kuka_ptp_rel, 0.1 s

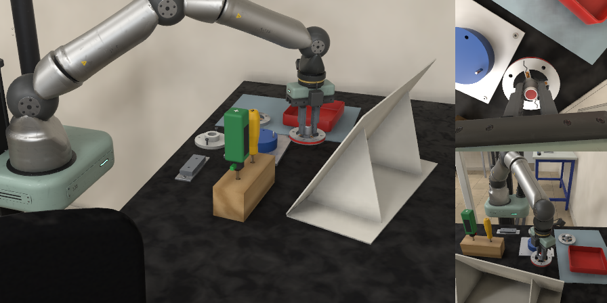R joints -26 51 2 63 -2 67 83, 626 305 789, -1 -1 -100, 81 58 -1, 21. Torso joints 358. Camera 929 -1154 1441, -30 85 -44, 94 33 0

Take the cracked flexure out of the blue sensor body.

PTP_REL {A1 0.14, A2 1.56, A3 -0.07, A4 -0.92, A5 0.02, A6 -0.61, A7 -0.22}
GRIP(0.0)
